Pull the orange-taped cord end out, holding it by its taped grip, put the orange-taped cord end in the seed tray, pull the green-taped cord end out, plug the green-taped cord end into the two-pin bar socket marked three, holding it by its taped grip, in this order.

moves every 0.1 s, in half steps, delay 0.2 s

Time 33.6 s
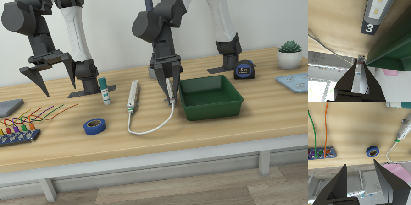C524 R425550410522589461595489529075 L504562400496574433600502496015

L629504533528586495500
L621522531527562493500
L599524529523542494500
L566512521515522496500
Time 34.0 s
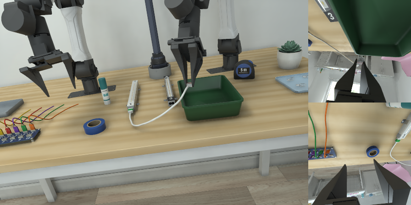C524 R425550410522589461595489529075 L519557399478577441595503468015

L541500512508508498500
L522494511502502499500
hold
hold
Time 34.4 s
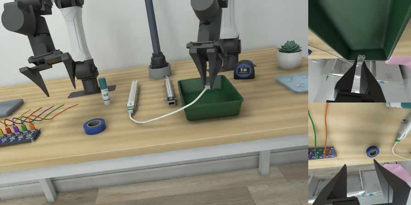C524 R425550410522589461595489529075 L529560401474582449591503459015

hold
L509522518509504495500
L511550526516506491500
L508572535522510490500
L503590541525514487500
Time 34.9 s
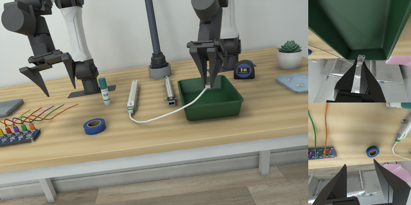C524 R425550410522589461595489529075 L529559401474582449591503459015

L500604537527514486500
L497600528523514487500
L492576510
L489552497
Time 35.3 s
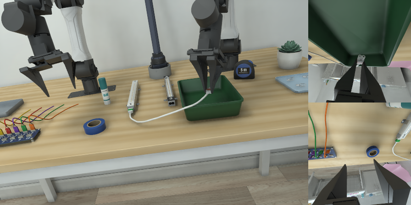C524 R425550410522589461595489529075 L529568404476587457590503456015

L487534491
hold
L489508489498504501500
hold
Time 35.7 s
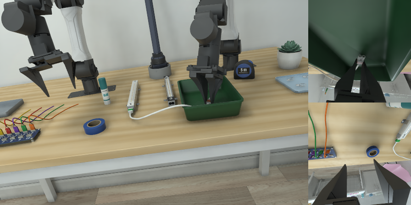C524 R425550410522589461595489529075 L529575405478590462589503454015

L500500500500500500500
hold
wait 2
L501500502500500500515
hold
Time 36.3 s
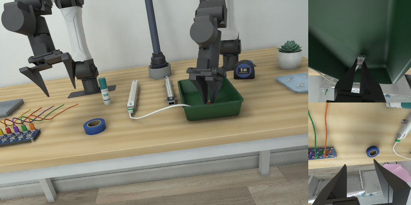C524 R425550410522589461595489529075 L529576405478590463589503454015

hold
hold
hold
L505480511501504498500
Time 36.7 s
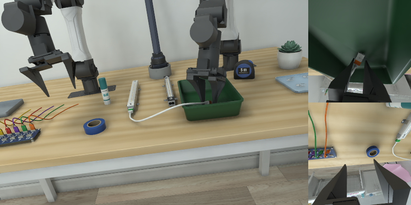C524 R425550410522589461595489529075 L529576405478590463589503454030

L515452523504502493500
L523420525504502491500
L532384518499498490500
L542360503484492496500
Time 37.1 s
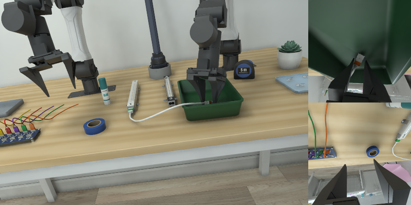C524 R425550410522589461595489529075 L530575407479591465589503454030

L554354491466484503500
L576364496449474512500
L598380502437462521500
L615414525438460523500
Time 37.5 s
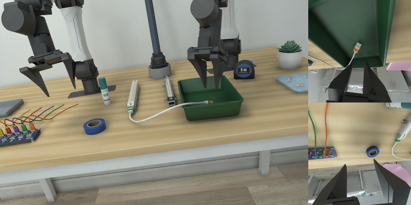C524 R425550410522589461595489529075 L534557406479587455590499457030

L615448541444460524500
L598472546457468518500
L576488543471474514500
L550496530
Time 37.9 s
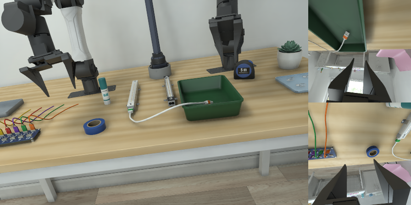C524 R425550410522589461595489529075 L550547412482572433596499474030

hold
L512500505
hold
R499500498498502501494 L499500498497498503500
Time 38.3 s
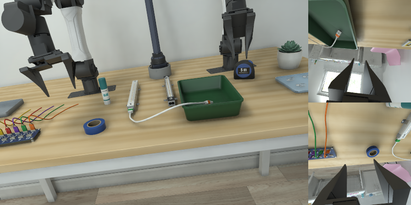C524 R425550410522589461595489529075 L557547416485567427598500480030

R508488483485516500500
R518474466467536501481
R539448454442556499500
R565422451416570496485
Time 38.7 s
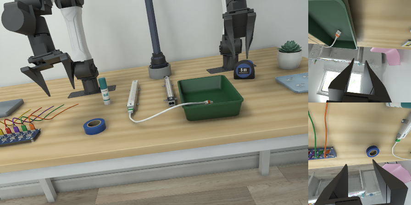C524 R425549409521588458596489526054 L557547416485567427598500480030

R588422472407572492500
R601442499409568488494
R615488526448556492500
R625536547495540497497
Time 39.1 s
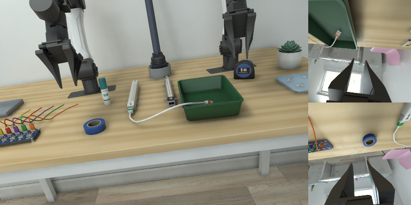C524 R438542408511570430599495510033 L557547416485567427598500480030

R630572543530528502500
R629598533547518506500
R618604528552512507500
R602600524549506505500
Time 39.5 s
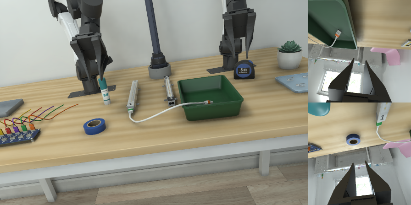C524 R457549414506571430600494503030 L557547416485567427598500480030

R574588519542504503500
R551572513535502505500
R534548509
R522526504515500502500
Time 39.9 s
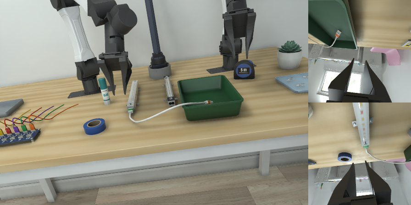C524 R469563416501584446600499500030 L557547416485567427598500480030

hold
hold
hold
hold
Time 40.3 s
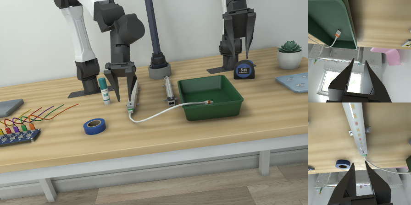C524 R470567417500587450600500500030 L557547416485567427598500480030

R518512489499496490500
R525528479497492480500
R526538474496492478500
R522548475497494480500
R510554483
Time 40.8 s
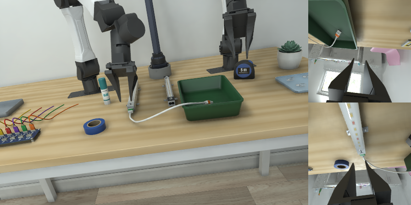C524 R472567415504586449600496501030 L557547416485567427598500480030

R505552486500498494500
R502548493501498498500
R498546499
R495540504505498503500
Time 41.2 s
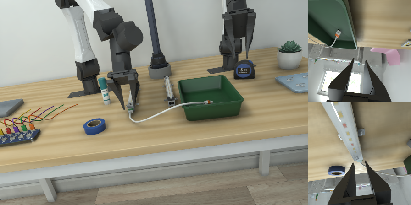C524 R473573413508586449600492502030 L557547416485567427598500480030

R491532507
hold
hold
hold
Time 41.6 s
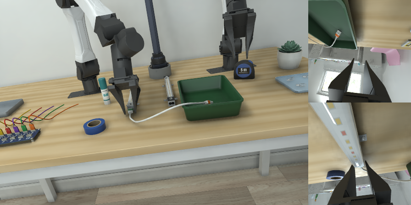C524 R472576414508586450600492502030 L557547416485567427598500480030

R493514504502500501470
hold
hold
hold
R494512500
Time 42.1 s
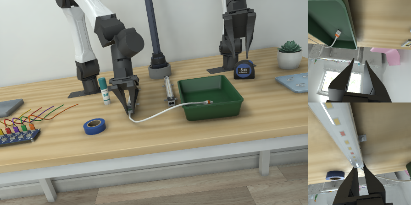C524 R473576414508586450600492502015 L557547416485567427598500480030

R506490467489504497500
R518464429475508490500
R522442401461512486500
R527422372450516483500
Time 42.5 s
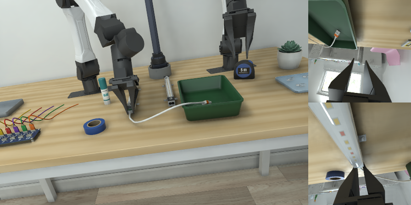C524 R473576413508586449600492502015 L557547416485567427598500480030

R529400349436522478500
R530378324425526475500
R533354302413532470500
R535338289406536466500
R546350307414530466500
R557372337426522466500
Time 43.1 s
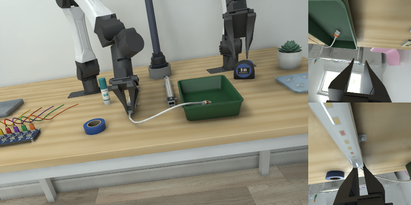C524 R472576412508585448600492502015 L557547416485567427598500480030

R557402385448512471500
R541472483490494486500
R513528538517488502500
R502538545
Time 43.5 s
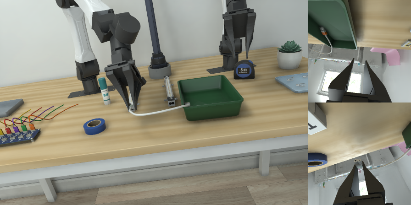C524 R479562393513566426598479498015 L557547416485567427598500480030

hold
hold
hold
hold
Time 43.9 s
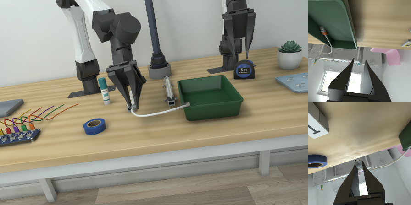C524 R479564396514570430598479499015 L557547416485567427598500480030

R506518515510504506500
R516520514512510507500
R540528524518514512500
R567534531523514515500
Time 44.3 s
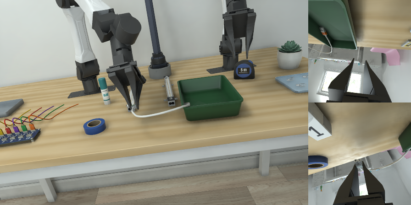C524 R479565397514571431598480499015 L557547416485567427598500480030

R595534538525510516500
R616534543529506515500
R619530542526502512500
R611528540523498508500
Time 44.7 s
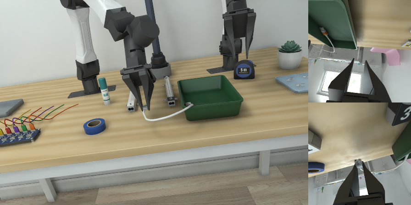C524 R491569401509578438599485496015 L557547416485567427598500480030

R573540553524494510500
R532556564524492512500
R505556563522492513500
R494550554520492511500
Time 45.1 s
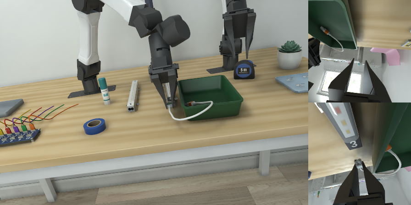C524 R506572405509583445599487498015 L557547416485567427598500480030

hold
R491532529
hold
R491526519508498506500
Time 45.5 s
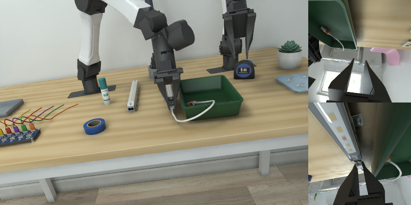C524 R506575410509586449599490500015 L557547416485567427598500480030

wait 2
R493528527510496508500
R493530533514494506500
R494532537517494508500
R494532537
R492534539517494508500
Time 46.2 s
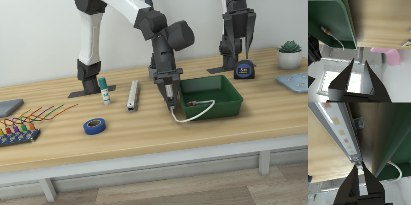C524 R506575410509586450599490500015 L557547416485567427598500480030

R489534542517494510500
R486536545518494512500
R482540555522492513500
R477544568527492515500
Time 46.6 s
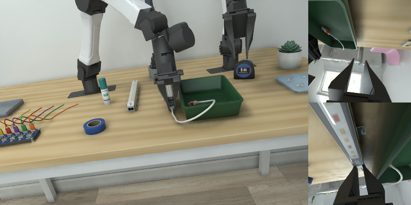C524 R506576412509588453600490501015 L557547416485567427598500480030

R474548580531490516500
R474548580
R472548580531490516500
hold
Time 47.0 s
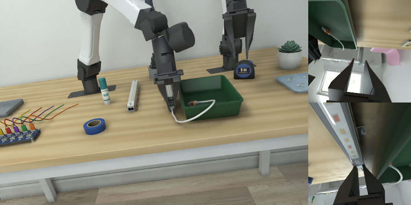C524 R506577413509588453600490502015 L557547416485567427598500480030

R474548578531490516500
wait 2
R496530553521492507500
R515516531513494501500
R522514527510494497500
R526514528511492495500
R524518541516490498500
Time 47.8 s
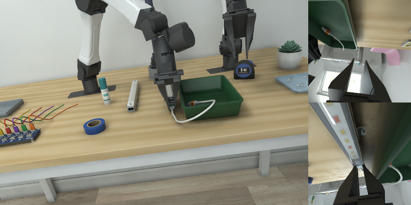C524 R506576413509588453600490502015 L557547416485567427598500480030

R516522552521490500500
R504524559524490504500
R492526562527490507500
R490526563527490509500
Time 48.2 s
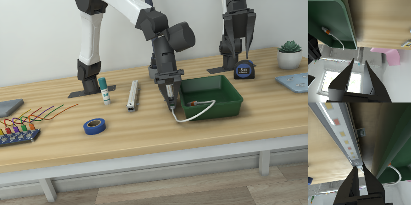C524 R507576413510588453599490502015 L557547416485567427598500480030

hold
R490526563
hold
R490526569527490509500
R478532601536486511500
R465536638547482514500
R454542672559478519500
R442548705573474524500
R431550733587472530500
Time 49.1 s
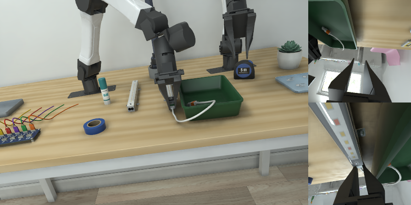C524 R507576414511588454599490503015 L557547416485567427598500480030

R420550760601470536500
R405548789614468543500
R391544814625466547500
R388544817625466549500
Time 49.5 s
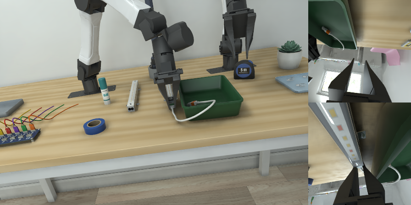C524 R507576416512588454599488504015 L557547416485567427598500480030

R388544811623468549500
R401546780612470544500
R416544745595472538500
R429544708582476534500
R440542674568478527500
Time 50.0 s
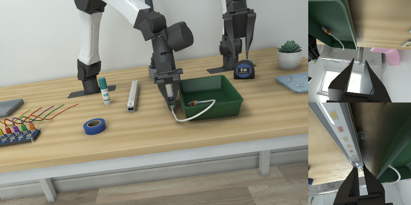C524 R507576416513588454599488504015 L557547416485567427598500480030

R451536640554482523500
R465530605540486518500
R475522569526492512500
R486512533512496507500
R498498494500502500500
R506484463488506495500
R509482458486506495500
R510482460486506495500
R511482464
hold
R512484474491504496500
R505498509502498501500
R493512552517492508500
R480524593532486512500
R465534630547482518500 L499498498
R450544665563478524500
R436550698577474531500
R423552735591470535500
R408552770605468542500
R393548805621466548500
R378544834633464553500
R373544840636464556500
R371544838
R373550823621464554500
R377556814610462553500
R378558809607460551500
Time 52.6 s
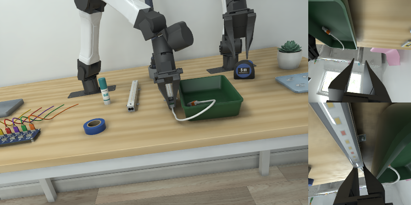C524 R507577418513589456599488505015 L557547416485567427598500480030

R376556810
R373550817624462557500
R372540826639466559500
R371530832654470561500
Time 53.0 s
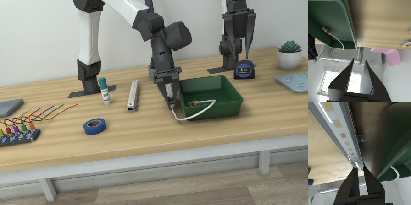C524 R507577418515587452599486505015 L557547416485567427598500480030

R369524839663472563500
R369530837654470561500
R372538828640468555500
R384542802623468549500
